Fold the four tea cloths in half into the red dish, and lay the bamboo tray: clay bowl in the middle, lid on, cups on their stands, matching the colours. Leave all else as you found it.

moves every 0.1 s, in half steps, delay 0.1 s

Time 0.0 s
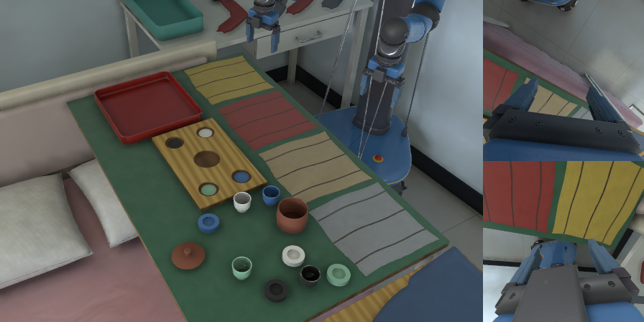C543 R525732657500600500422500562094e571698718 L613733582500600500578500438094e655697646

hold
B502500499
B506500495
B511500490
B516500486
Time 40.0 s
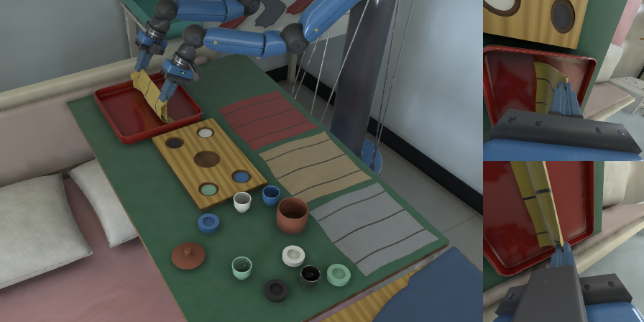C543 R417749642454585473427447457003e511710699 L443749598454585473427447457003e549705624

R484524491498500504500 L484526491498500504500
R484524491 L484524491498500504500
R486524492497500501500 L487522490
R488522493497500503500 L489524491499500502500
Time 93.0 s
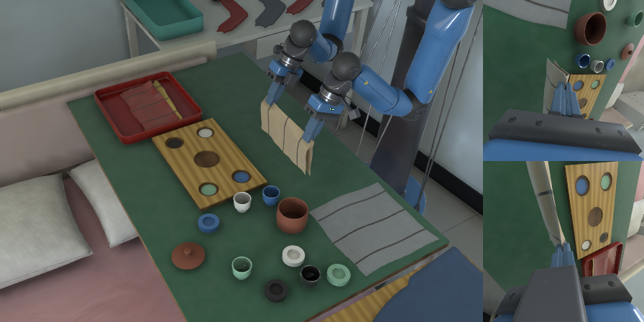C543 R527733576463591479421458455002e581725646 L552733533463590479422457455003e634728569

R461488514 L464488517498498506500
R466490514498500506500 L468490514498500506500
R471492512 L473494512498500504500
R484496506 L486496507
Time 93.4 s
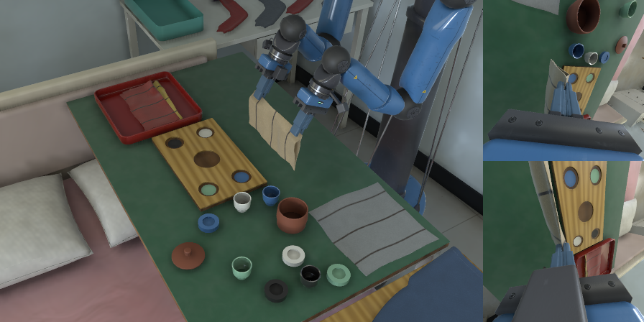C543 R519731579460589477424454455002e579725647 L544731536460589477423454455003e629727568

R496498500499500502500
hold
hold
hold
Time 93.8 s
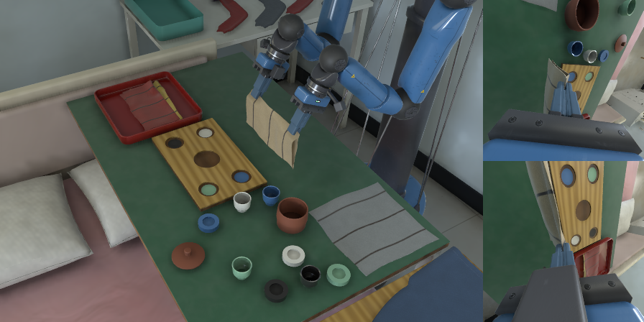C543 R517730579459588477424453455002e578725647 L543731537460588477424453455003e628727568

hold
hold
hold
B500499500
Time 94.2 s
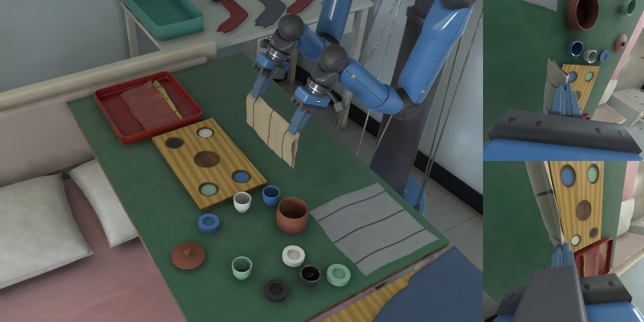C543 R518731579459588477424453455002e579725647 L543731537460588477424453455003e628727568

B500494500
B501485499
B501473499
L495498507 B501463499
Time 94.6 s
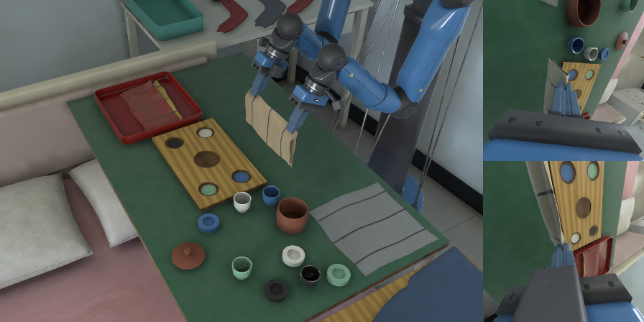C543 R516730582459588477424453455002e577725649 L541731540459588477424453455003e626727571

B501455499
B502449499
B502444498
B502442498
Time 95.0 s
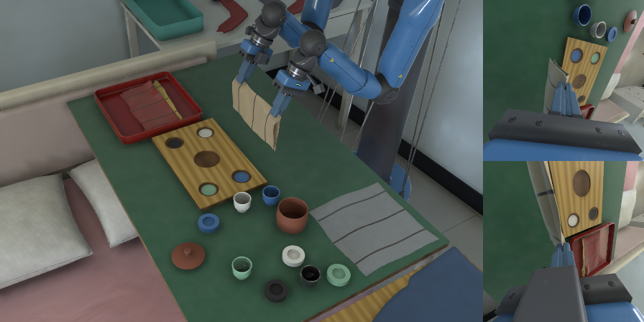C543 R504730602459588477424453456002e567725666 L529730559459588477424453455003e616727588

B502442499
B502443499
B502446498
B502453498
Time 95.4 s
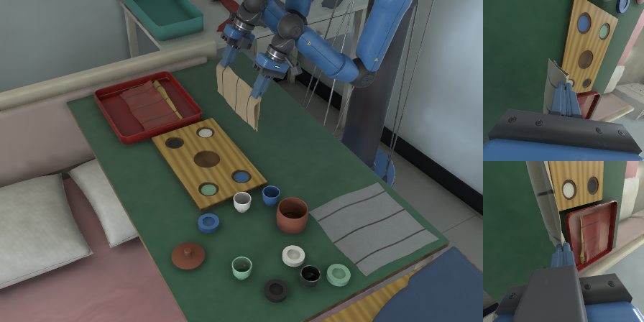C543 R491731625459588477424453456002e554725689 L516731582459588477423453456003e603727610

B501461499
R502498496500500500500 B501470499
B501480499
B500491500
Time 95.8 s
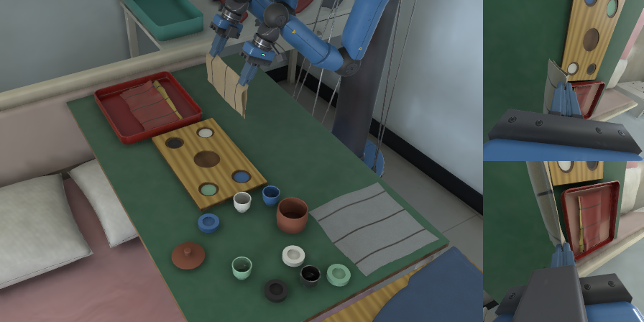C543 R482730639459588477423453457002e545725705 L507730596459588477423453456003e594727626

hold
R504500495
hold
hold
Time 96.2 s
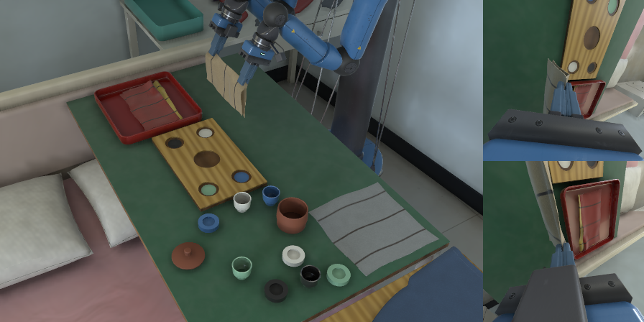C543 R483730639459588477423453456002e544725707 L507731597459588477423453456003e592727628

hold
hold
hold
hold
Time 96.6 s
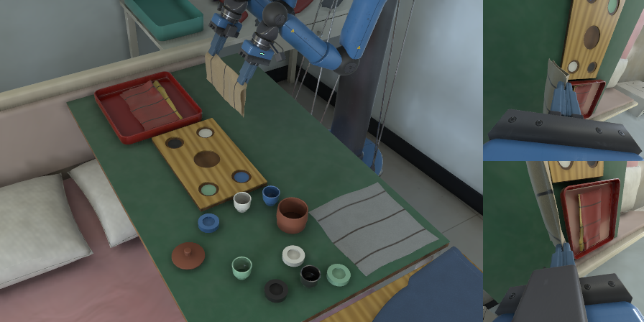C543 R482731640459588477423453456002e544725707 L507731597459588477423453456003e592727628

hold
hold
hold
hold
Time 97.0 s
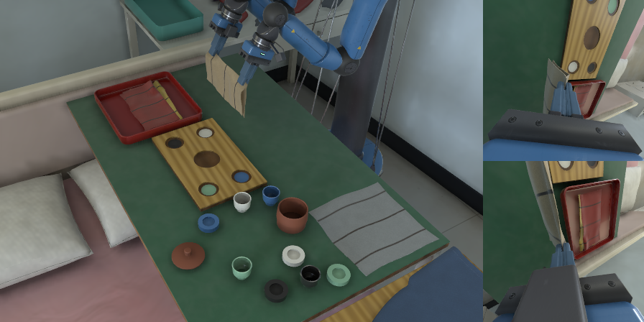C543 R482731640459588477423453456002e544725707 L507731597459588477423453456003e593727628

hold
hold
hold
hold
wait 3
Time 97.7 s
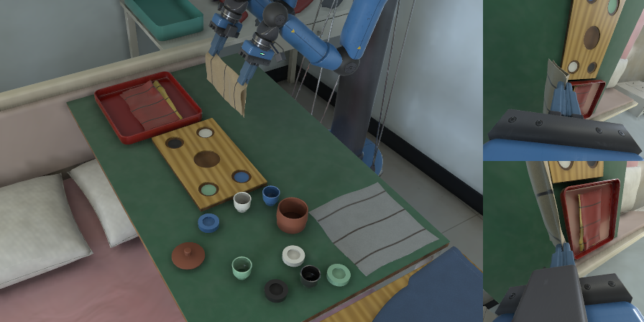C543 R482731640459588477423453456002e544725707 L507731597459588477423453456003e593727628

hold
R486498503 L486498503
R471498508499500502500 L472498506499500502500
R459498509 L462498508
R455498510498500504500 L455498510498500504500
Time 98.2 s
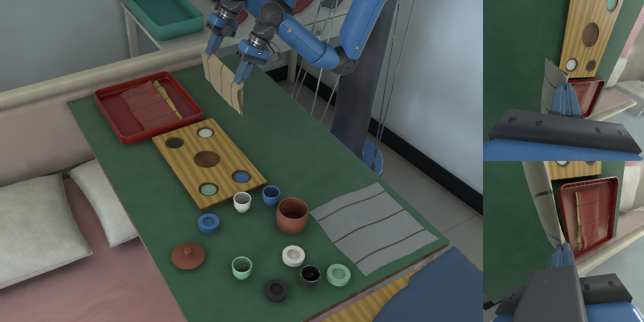C543 R478730641459588477424453456002e543724706 L503730598459588477424453456003e590726627

R449498509 L451498510
R446498510498500504500 L448498511497500503500
R442498509496498505500 L444498509497498503500
R438496509 L438498509498498504500
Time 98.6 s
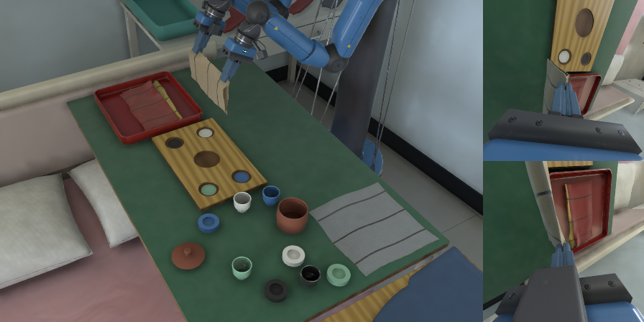C543 R467730643457587475425450457002e539723706 L492730600457587475425451457003e583724627

R434496508498500504500 L436498508498500506500
R432498507498500506500 L434498508498500506500
R433498505498500506500 L433496505498500506500
R432498502498500506500 L432496502496500505500
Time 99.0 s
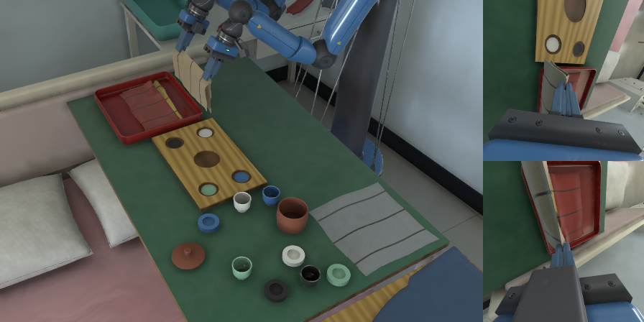C543 R452730644455585474426447457002e532721704 L477730602455585474426448457003e573721627

R432498498498500506500 L432498498496500505500
R433498494498500506500 L433498494498500506500
R435498490498500506500 L437498491498500506500
R436498487496500505500 L438498487498500506500
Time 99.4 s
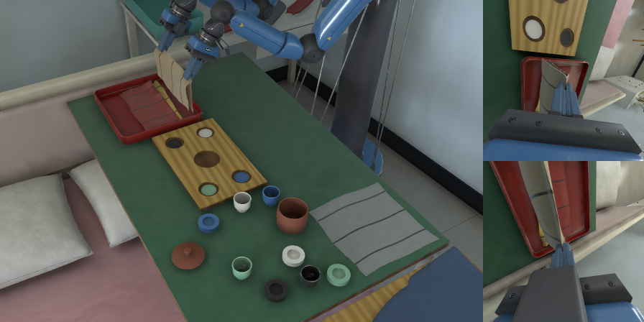C543 R437730644452583472428444458002e524717702 L462730601452583472428444458003e563715627

R439498486495500507500 L440498484498500506500
R440500484497500507500 L440500482495500507500
R442502483497500507500 L441502480495500507500
R443504481495500507500 L443504481497500507500
